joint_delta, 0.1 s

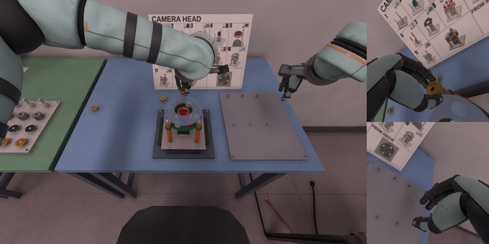R joints 124 90 -113 132 -136 82 -112, 447 -288 203, 0 0 -100, 94 -35 0, 23, tips 13 22 105, 20 57 105, 5 57 105. L joints 115 31 -97 96 104 -98 144, 512 -3 155, 0 0 -100, -92 -38 0, 20, tips 13 -24 104, 20 -56 105, 5 -55 105. Torso joints 252. Base. Head 0 48. Camera 130 -2 509, 58 0 -82, 0 -100 0

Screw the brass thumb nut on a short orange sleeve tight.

R502503500500501501496500t500500500i500501500m500501500 L421579579571356608235485t500491498i500504499m500503499 T499 B500500500 E500500
